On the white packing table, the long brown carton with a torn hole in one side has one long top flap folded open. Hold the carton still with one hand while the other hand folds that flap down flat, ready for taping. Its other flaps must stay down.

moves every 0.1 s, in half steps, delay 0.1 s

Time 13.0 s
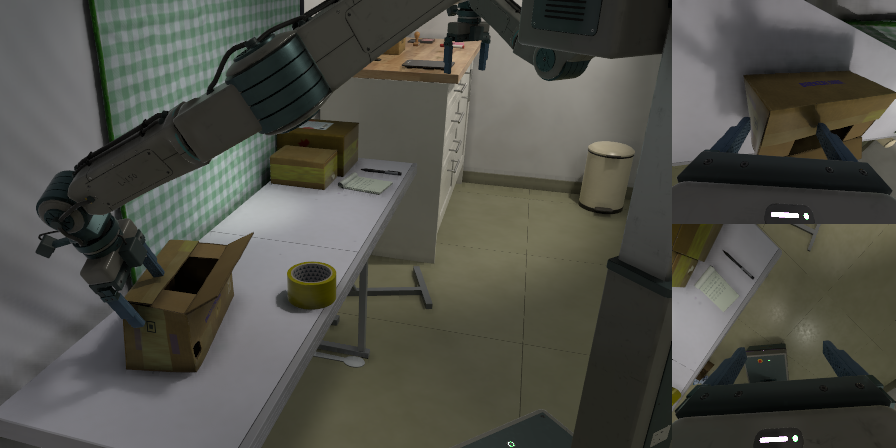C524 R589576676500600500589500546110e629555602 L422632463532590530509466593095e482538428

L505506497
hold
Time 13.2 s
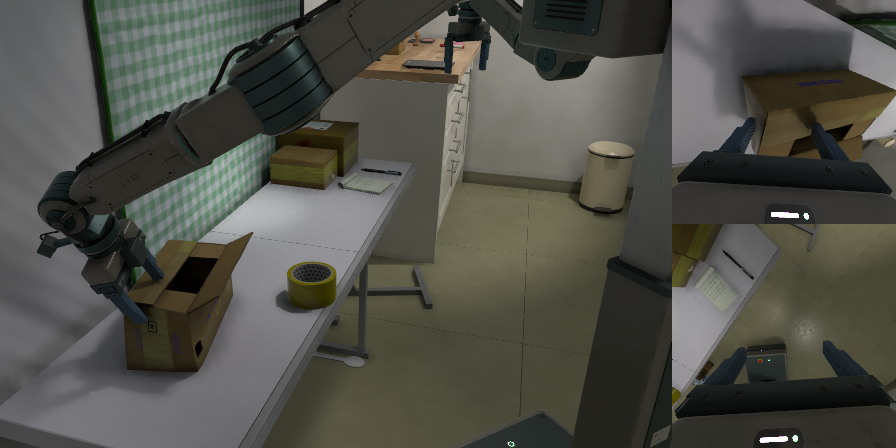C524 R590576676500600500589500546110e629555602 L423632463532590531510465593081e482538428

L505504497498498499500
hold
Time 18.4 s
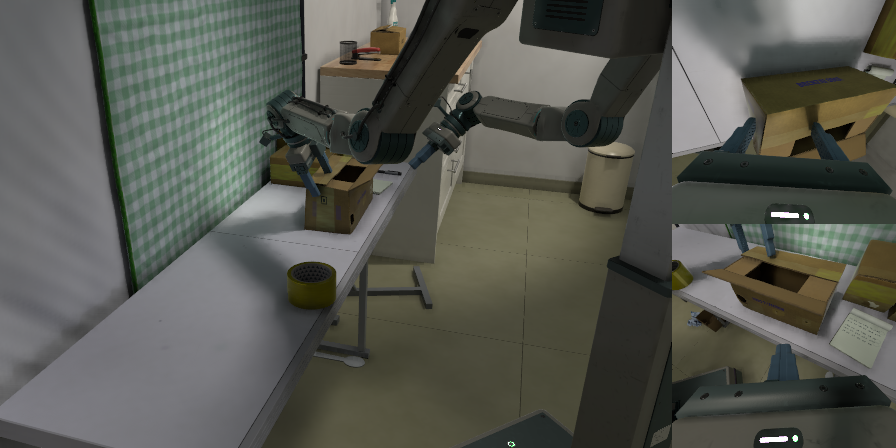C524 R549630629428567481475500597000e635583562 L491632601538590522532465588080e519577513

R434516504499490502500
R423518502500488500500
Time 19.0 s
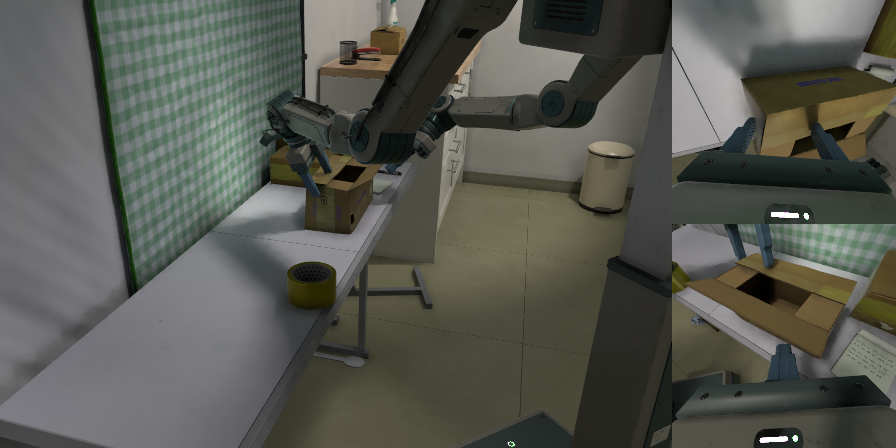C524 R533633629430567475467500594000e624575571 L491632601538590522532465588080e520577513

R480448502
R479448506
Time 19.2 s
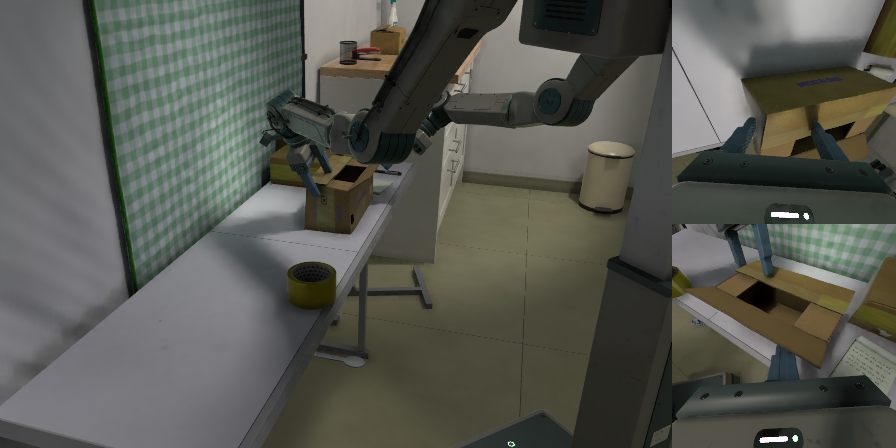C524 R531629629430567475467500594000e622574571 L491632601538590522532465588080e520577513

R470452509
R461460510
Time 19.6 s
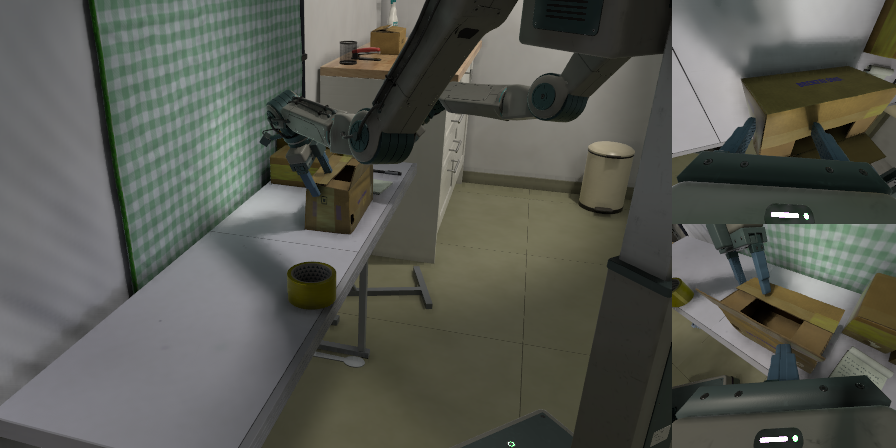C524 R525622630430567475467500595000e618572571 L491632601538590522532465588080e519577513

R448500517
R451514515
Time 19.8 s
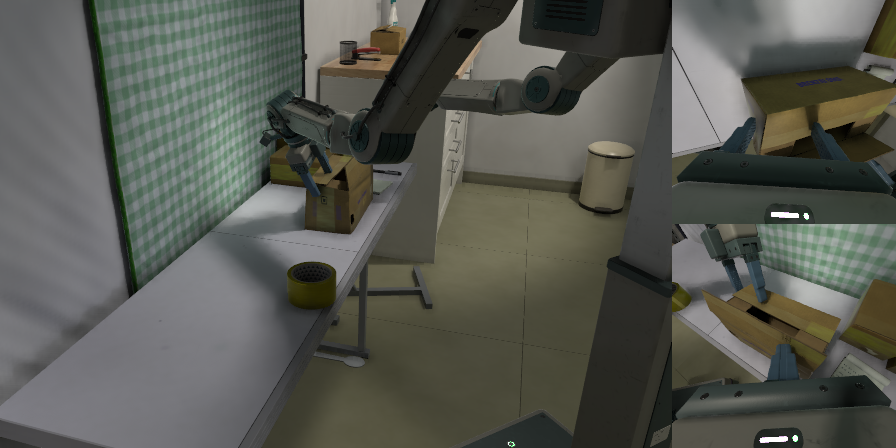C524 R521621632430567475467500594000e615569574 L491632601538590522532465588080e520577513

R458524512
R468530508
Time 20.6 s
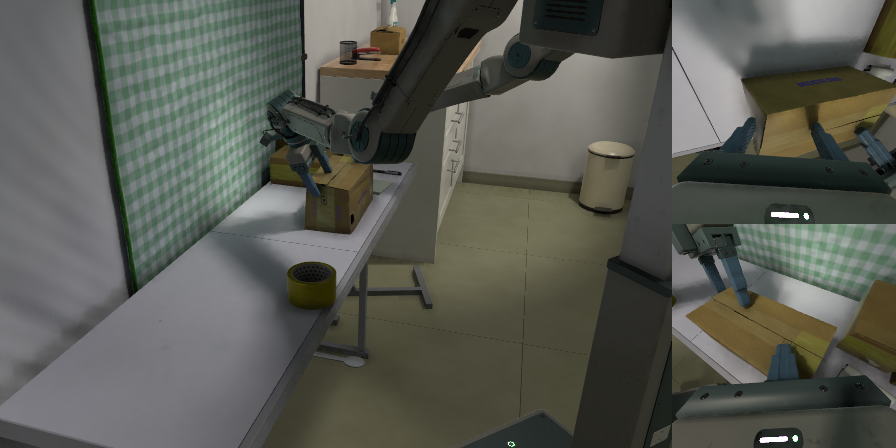C524 R512628634429566476467500594000e607553588 L491632601538590522532465588080e520577513

hold
R509490499500500500514 L503508497
R516474501500498500540 L502510494
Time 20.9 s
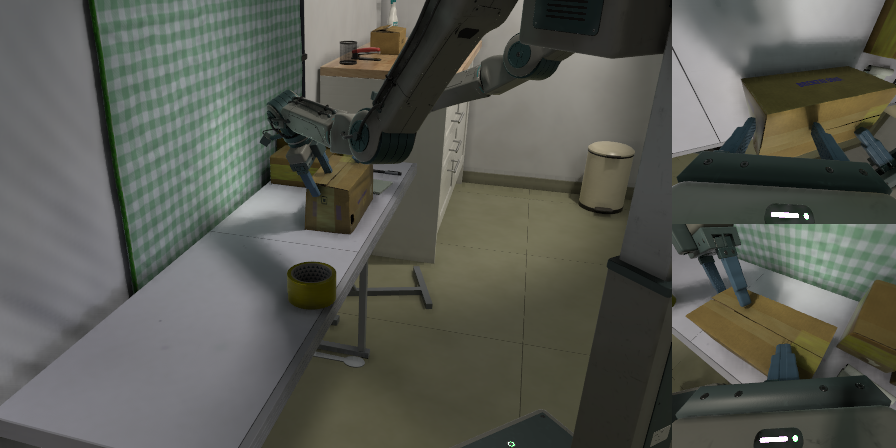C524 R512628634429566476467500595000e607552588 L491632601538590522532465588080e520577513

R527450509500500500540 L492510485
R539432515500500500540 L481510473
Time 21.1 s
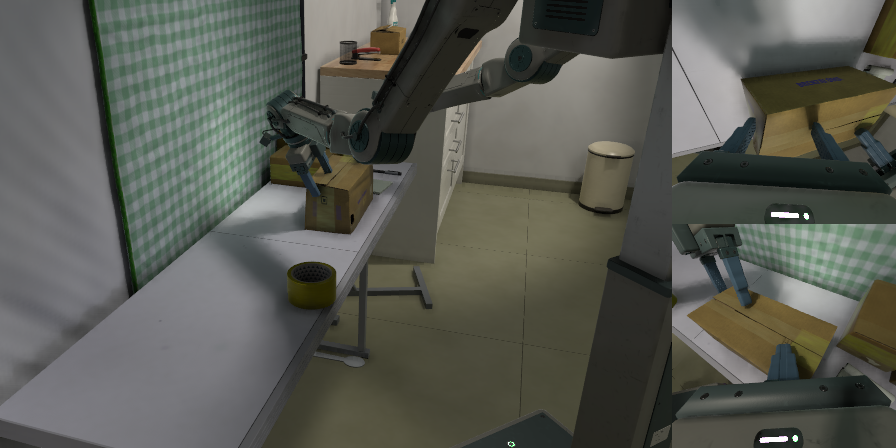C524 R513627634429566475467500594000e608555586 L491632601538590522532464588080e519577513

R552426521500500500540 L462508454496502501500
R557430525500500500540 L446508434
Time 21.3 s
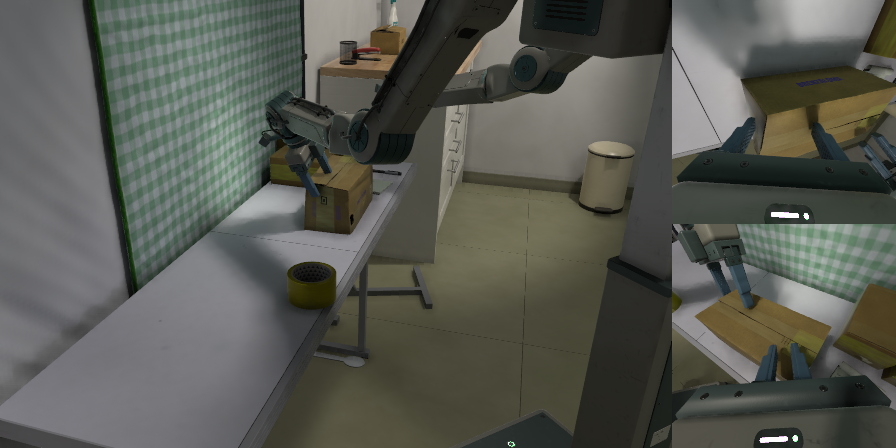C524 R516622636429566476467500594029e611560582 L490632600539589522533464587081e519577512

R553446526500500500540 L431508416
R543462523500500500540 L422508403
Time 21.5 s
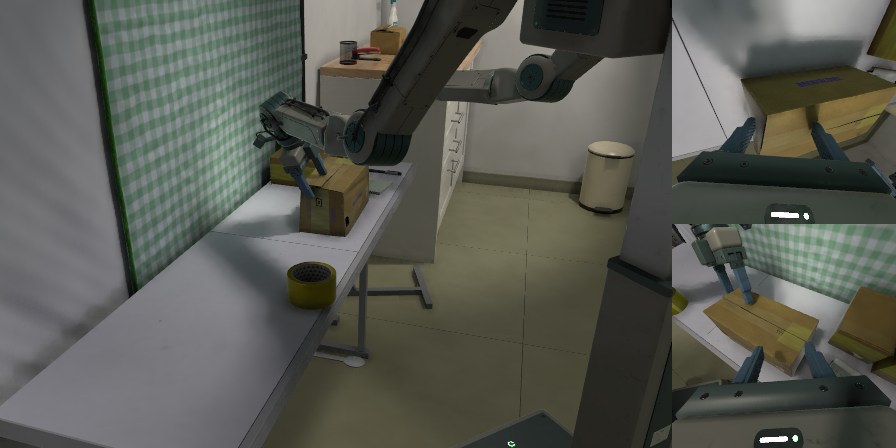C524 R520616638429566476467500594069e614564580 L487632596539589522533464587081e516577509

R527478513500498500522 L419508394
L419508387
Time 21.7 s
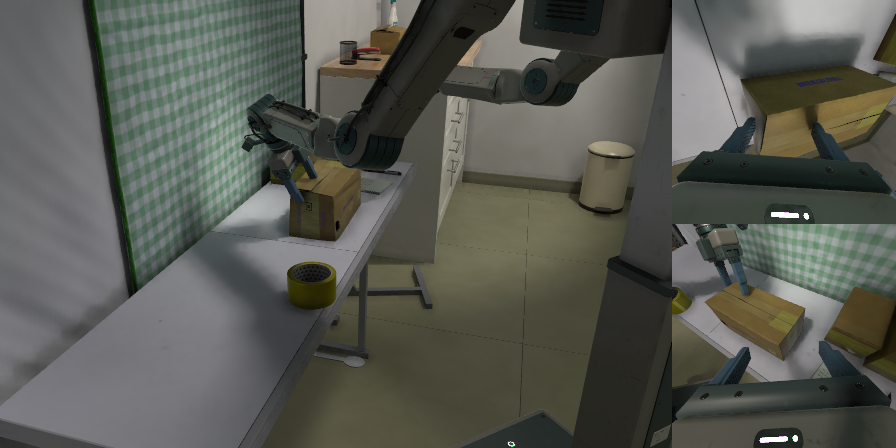C524 R524613640429567476467500595098e616566580 L482632591539589522533464587081e512577504

L420508383
R502496501500500500500 L421508380
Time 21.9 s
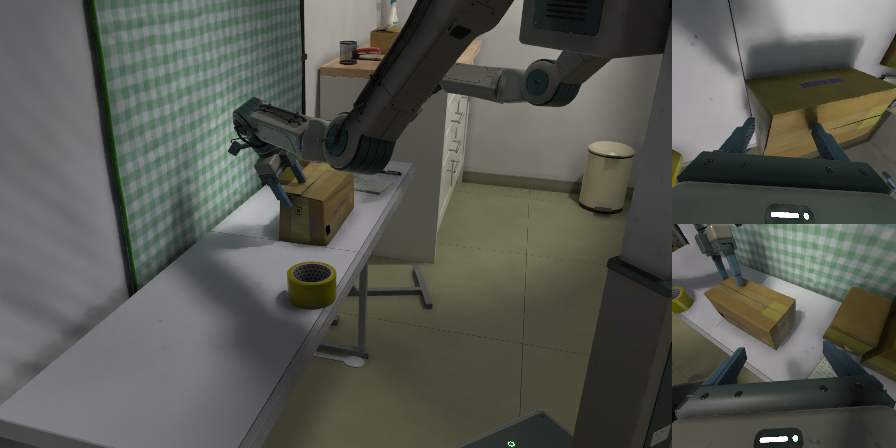C524 R526611641430567475467500594110e617566581 L474632581539589522533464587080e507576497

L426508379
R501498498 L428508378
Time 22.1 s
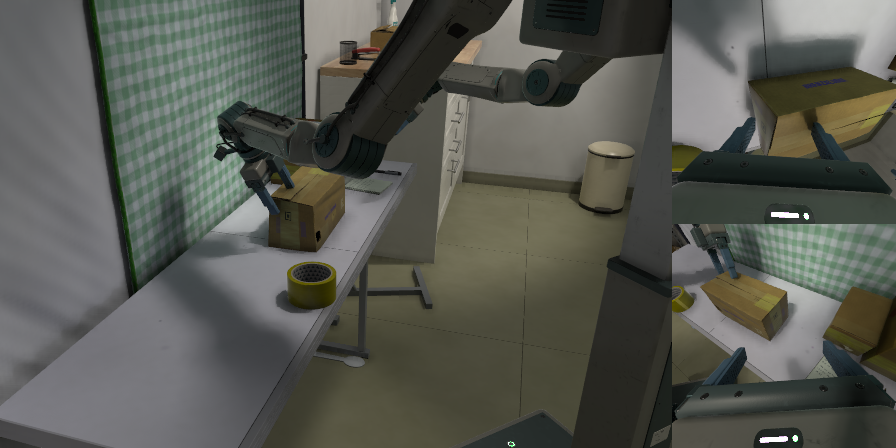C524 R526611641430567475467500594110e617566581 L467632572539589522533464587081e503575489

L433508377
L435508376
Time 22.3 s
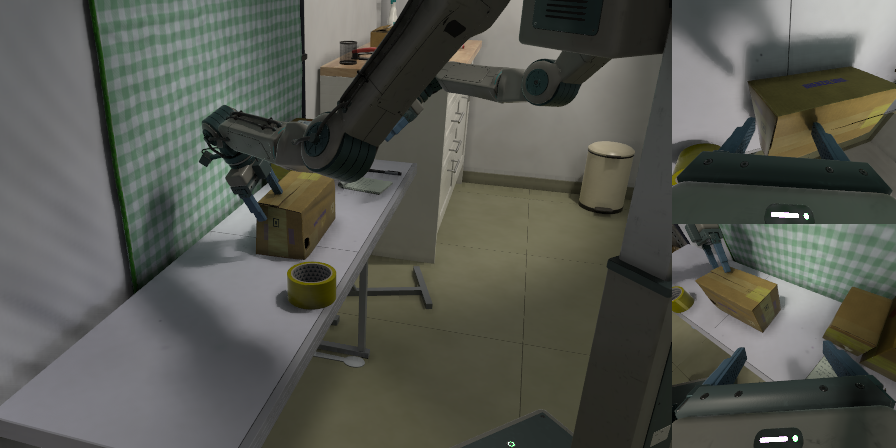C524 R526611641430567475467500594110e617566581 L461632562539589523533463587081e499573482

L438508375495498503500
L440508373495496503500
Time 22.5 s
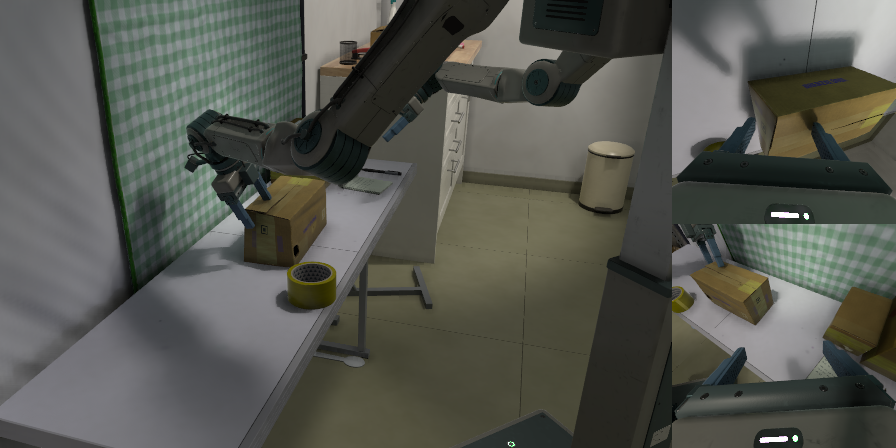C524 R526611641430567475467500594110e617566581 L456632553539589523533463587081e496571474

L444508370493494502500
L446508369494494500500
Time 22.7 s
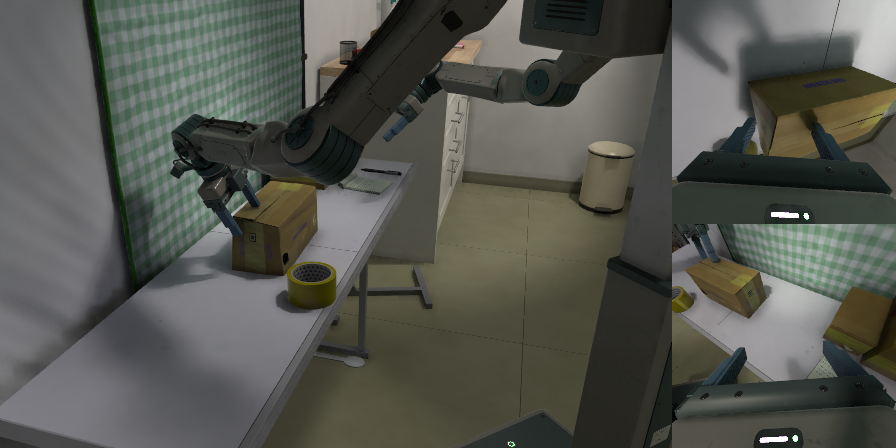C524 R526611641430567475467500594110e617566581 L451632543539589523533463587081e493568467

L448508369494494500500
L450508368
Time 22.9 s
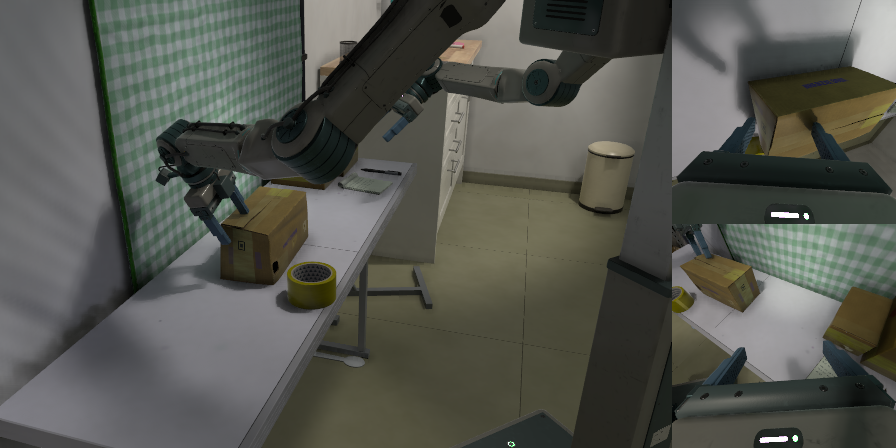C524 R526611641430567475467500594110e617566581 L446632533538589523531464588081e490564459

L450508368495494503500
L453508367495494503500
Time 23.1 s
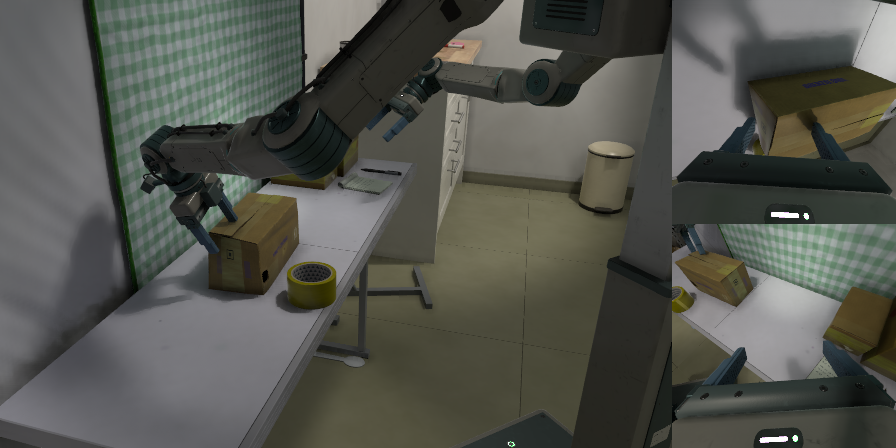C524 R526611641430567475467500594110e617566581 L442632522538589524530463588081e488560453

L456508366493492502500
L457508366494492500500
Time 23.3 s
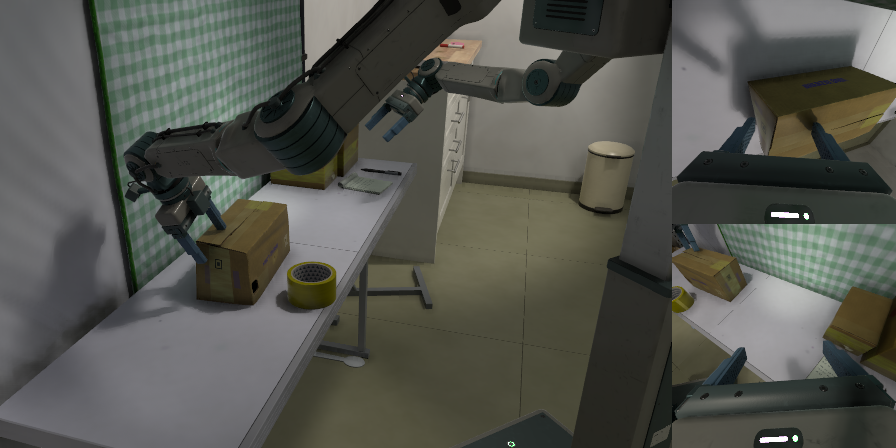C524 R526611641430567475467500594110e617566581 L438633512538589525528463589081e486556446

L458508364494490500500
L460508365493490502500
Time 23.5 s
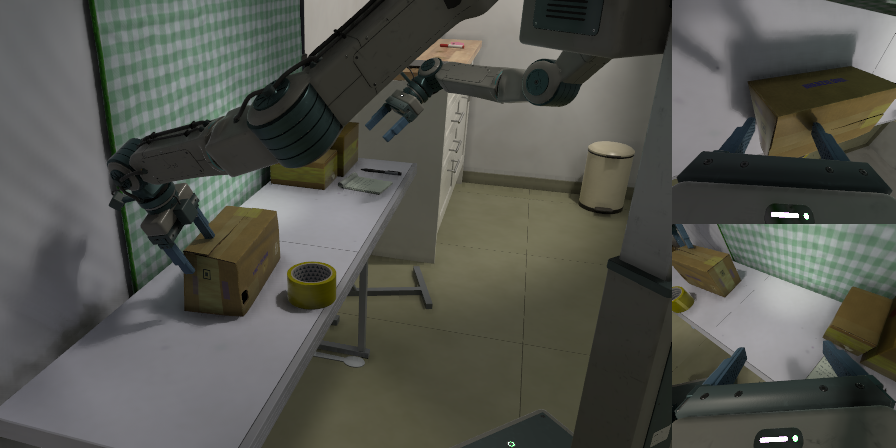C524 R526611641430567475467500594110e617566581 L434632502537589526527463589081e484551441

L460508365493490502500
L463508368493490502500
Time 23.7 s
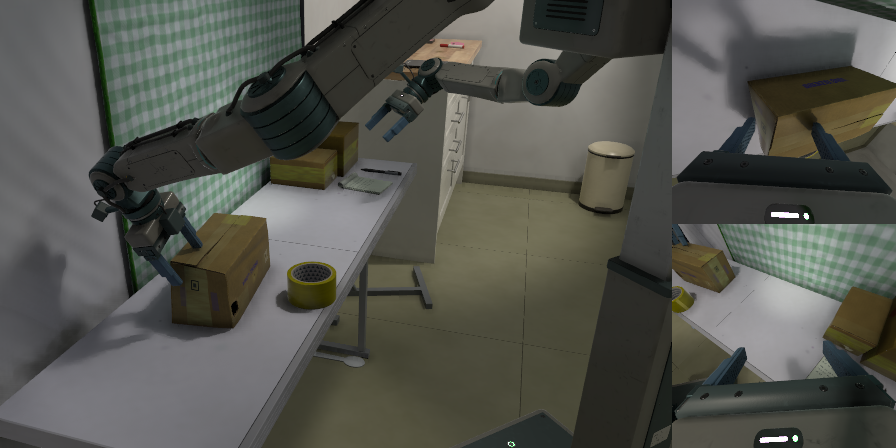C524 R526611641430567475467500594110e617566581 L430633491537589527524463590081e483547437

L464508377494490500500
L471508389494490500500
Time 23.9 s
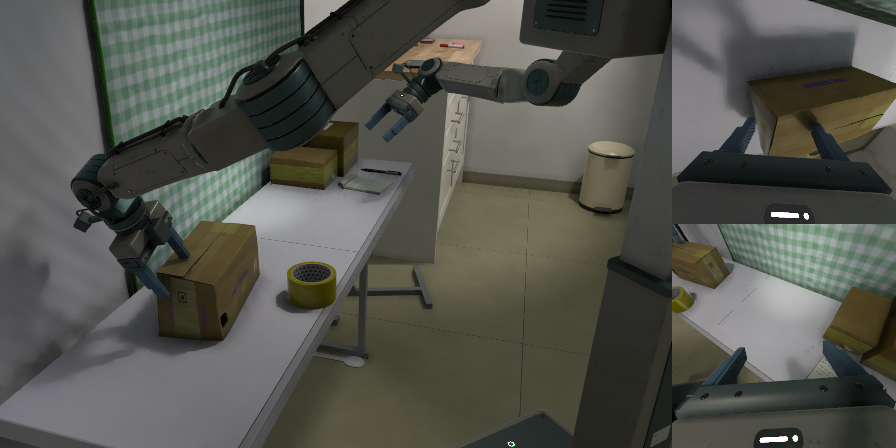C524 R526611641430567475467500594110e617566581 L427632481536589528521463591081e482544434

L479508411
L484506432493494502500
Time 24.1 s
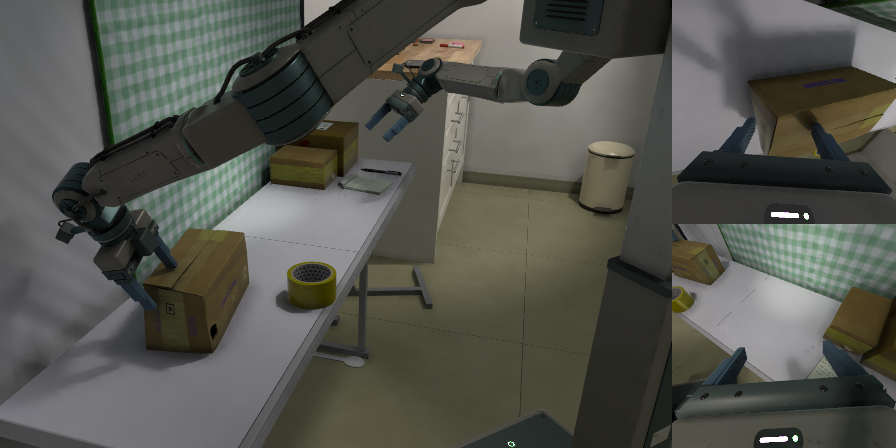C524 R526611641430567475467500594110e617566581 L425632474536589528519463591081e482542433

L488494452
L490480461493498502529
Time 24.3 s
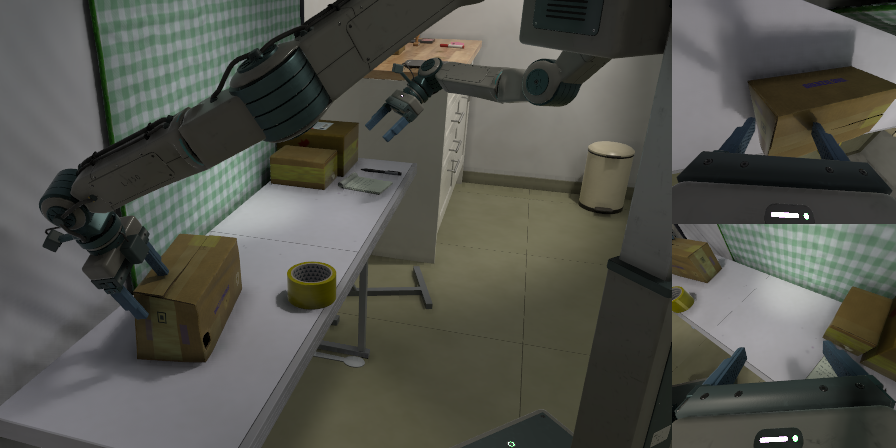C524 R526611641430567475467500594110e617566581 L422632466535589529517463591081e481541432

L490456459
R503496499 L492434453497500501500
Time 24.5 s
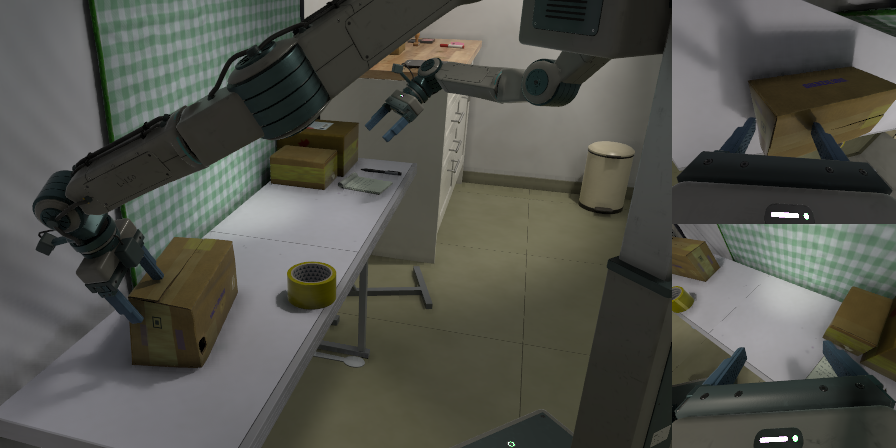C524 R526611641430567475467500594110e617566581 L421632462534590528517465592080e481539431

L498422442
L505424439
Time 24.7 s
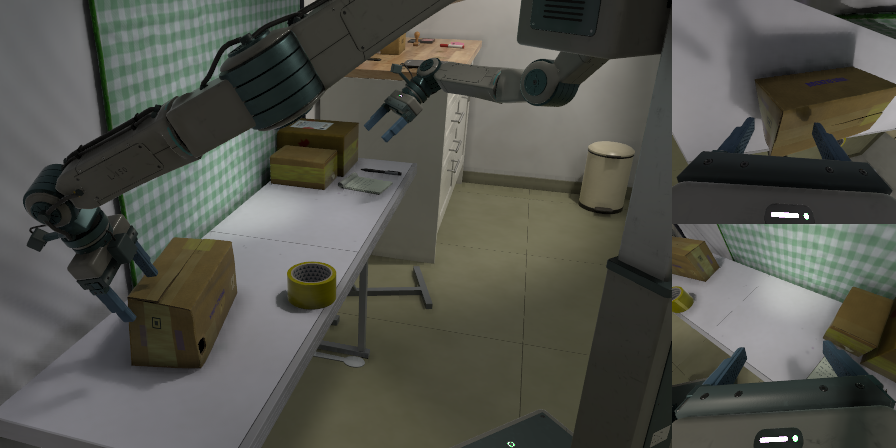C524 R525611641430567475467500594110e617566581 L420628459534590527517466593094e480534427

R504496499 L510440444
L512458456
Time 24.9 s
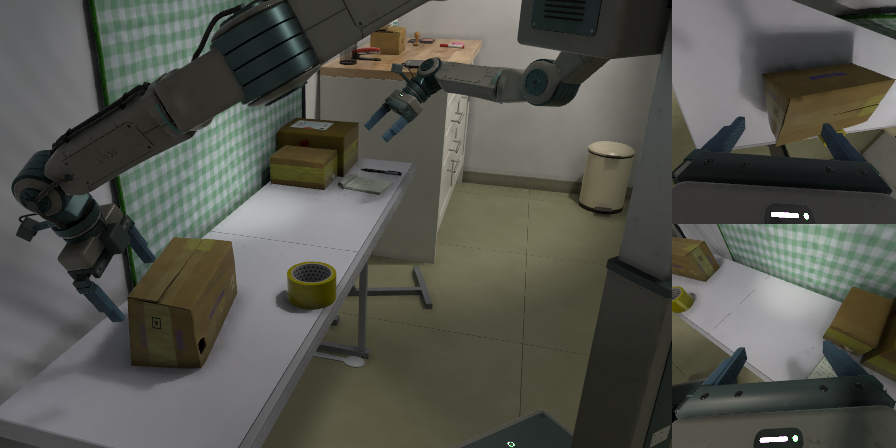C524 R526611641430567475467500594110e617566581 L420621454534590527517466593110e479526423

L509476471
hold
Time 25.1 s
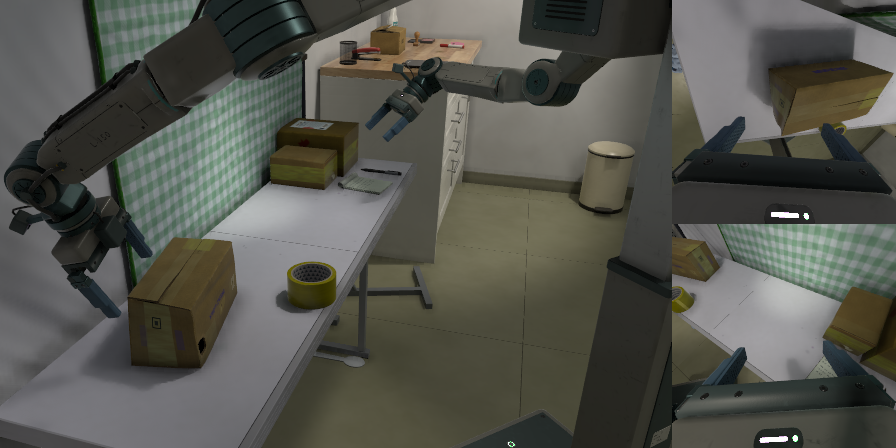C524 R526611641430567475467500594110e617566581 L421618450534590527517466593110e477519421

R503498499
hold
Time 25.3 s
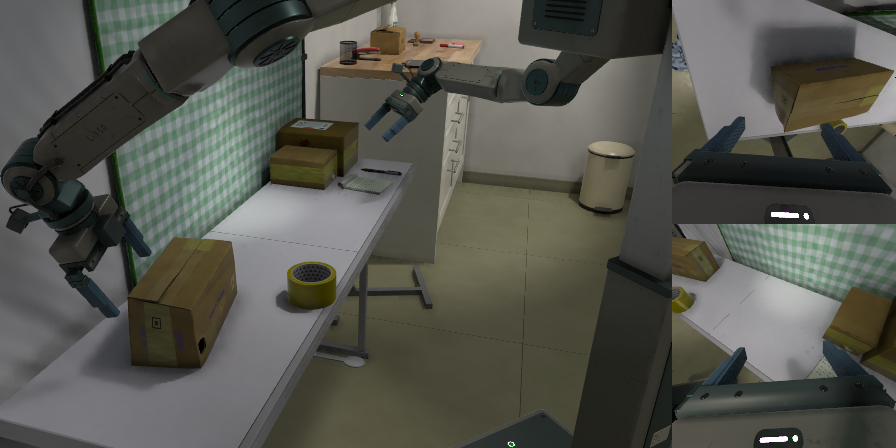C524 R526611641430567475467500594110e617566581 L421617448534590527517466593110e477516420

hold
hold
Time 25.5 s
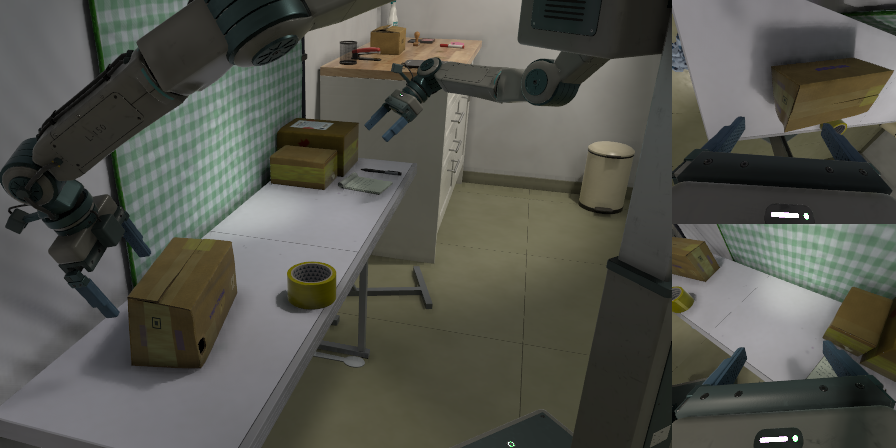C524 R526611641430567475467500594110e617566581 L421617448534590527517466593110e477516420

hold
L505496497
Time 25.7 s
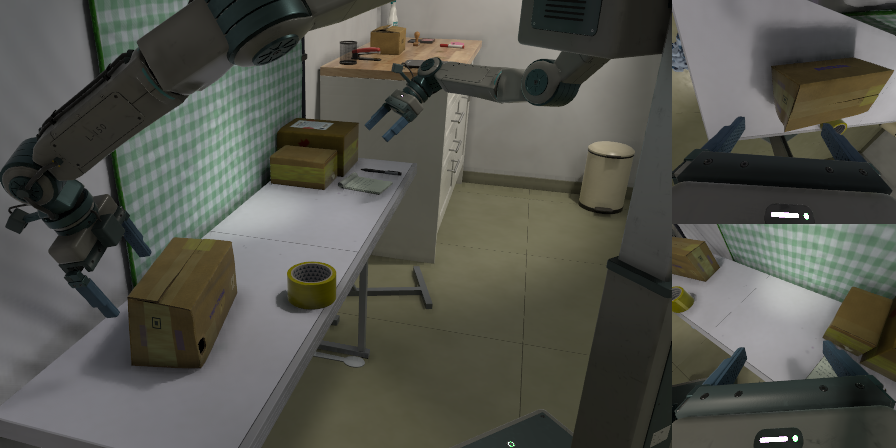C524 R526611641430567475467500594110e617566581 L421616448534590527517466593110e477516420

hold
R503496497
L505494497
hold
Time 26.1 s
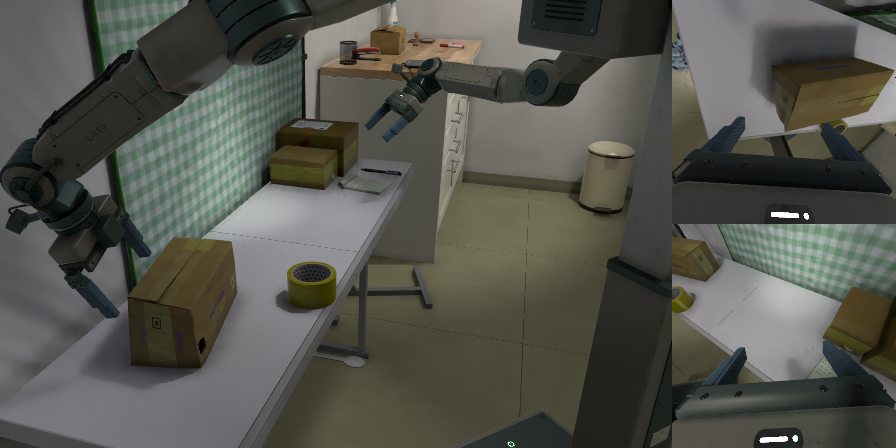C524 R526611641430567475467500594110e617566581 L421617448534590527517466593110e477516420

hold
hold
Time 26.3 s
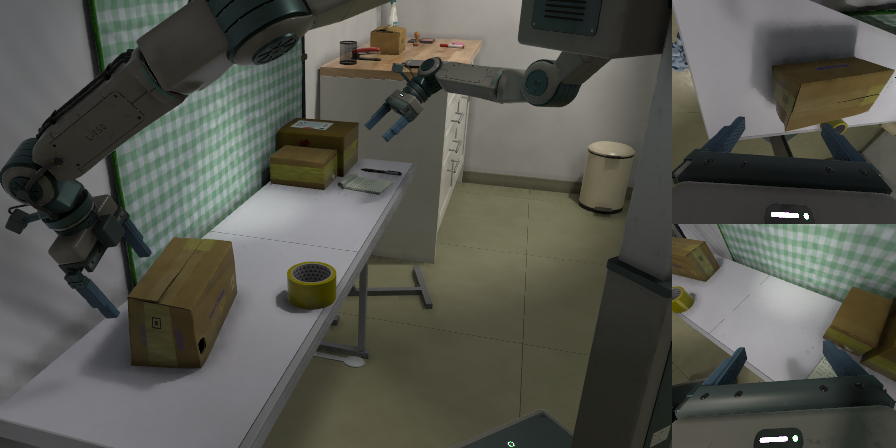C524 R526611641430567475467500594110e617566581 L421616448534590527517466593110e477516420

L504496499
hold
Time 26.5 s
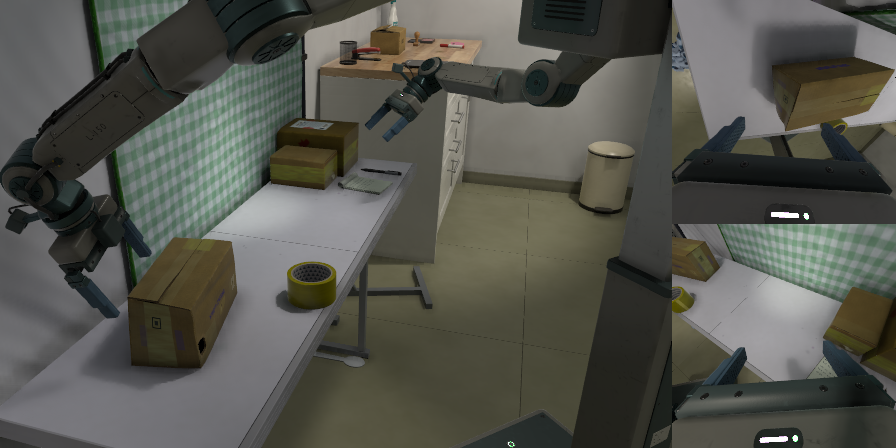C524 R526611641430567475467500594110e617566581 L421616448534590527517466593110e477516420

hold
hold
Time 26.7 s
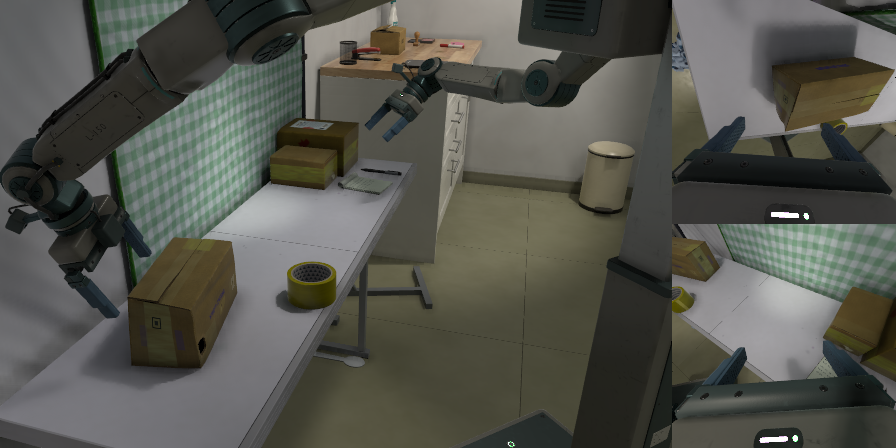C524 R526611641430567475467500594110e617566581 L421616448534590527517466593110e477516420

hold
hold
